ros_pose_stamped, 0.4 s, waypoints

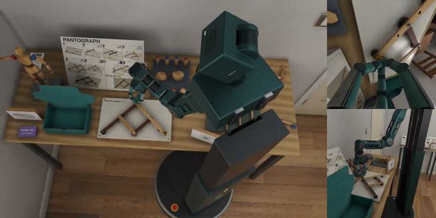R 436 153 870, -20 40 -90, -41 80 44, 0, tips 0 -6 151, 8 5 153, -8 5 153. Base. Camera -245 355 2328, 36 -19 -92, -48 -88 0
pose: {position: {x: 0.4358, y: 0.1534, z: 0.8698}, orientation: {x: 0.227, y: -0.947, z: -0.221, w: 0.053}}
gripper: {position: 0.0000}
thumb: {thumb_x: 0.0000, thumb_y: -0.0059, thumb_z: 0.1515}
index: {index_x: 0.0078, index_y: 0.0045, index_z: 0.1535}
middle: {middle_x: -0.0078, middle_y: 0.0045, middle_z: 0.1533}
base: {forward: 0.0000, left: 0.0000, turn_left: 0.000}

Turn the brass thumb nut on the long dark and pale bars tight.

pose: {position: {x: 0.4342, y: 0.1537, z: 0.8604}, orientation: {x: 0.217, y: -0.949, z: -0.222, w: 0.050}}
thumb: {thumb_x: 0.0000, thumb_y: -0.0044, thumb_z: 0.1505}
index: {index_x: 0.0026, index_y: 0.0014, index_z: 0.1504}
middle: {middle_x: -0.0028, middle_y: 0.0015, middle_z: 0.1504}
